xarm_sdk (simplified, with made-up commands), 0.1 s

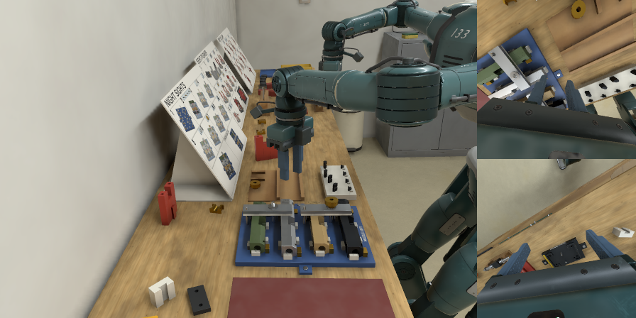R 391 -330 123, 0 0 -100, 15 99 0, 110. L 475 210 93, 0 0 -100, -54 -84 0, 37. Base. Camera 387 1065 510, 22 -89 -41, -98 -21 -6
right.set_servo_cartesian([390.8, -330.5, 123.4, -179.8, 0.2, 171.6])
right.set_gripper_position(850)
left.set_servo_cartesian([475.2, 209.9, 93.4, 180.0, 0.2, -32.8])
left.set_gripper_position(287)
base.move(0.0, 0.0, 0.0)

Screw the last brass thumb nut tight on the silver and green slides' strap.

right.set_servo_cartesian([390.7, -330.4, 123.2, -179.8, 0.1, 171.6])
left.set_servo_cartesian([492.8, 195.6, 93.4, 180.0, 0.2, -6.3])
base.move(0.0, 0.2, 0.0)
